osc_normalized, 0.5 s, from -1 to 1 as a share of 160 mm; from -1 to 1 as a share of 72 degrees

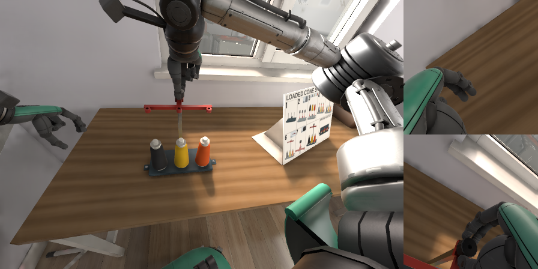R 505 -161 292, 2 1 -100, 90 -43 1, 21, tips 15 29 124, 23 65 126, 6 66 125, -10 41 57, -22 41 52. L 600 159 143, -11 -19 -98, -88 48 0, 58, tips 15 -10 125, 24 -83 126, 6 -83 126, -10 -40 66, -22 -40 59. Base. Head -28 34. Camera 164 -40 475, 61 -38 -69, -45 -89 9

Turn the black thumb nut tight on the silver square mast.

[0.000, 0.000, 0.002, 0.000, -0.001, -0.021, 0.87, 0.001, 0.035, -0.014, 0.001, -0.009, -0.006, 0.001, -0.010, -0.004, -0.002, 0.011, -0.010, -0.002, 0.006, -0.004, 0.000, 0.000, 0.000, 0.000, 0.000, 0.000, -0.21, 0.000, 0.000, 0.000, 0.000, 0.000, 0.000, 0.000, 0.000, 0.000, 0.000, 0.000, 0.000, 0.000, 0.000, 0.000, 0.000, 0.000, 0.000, 0.000, 0.000]
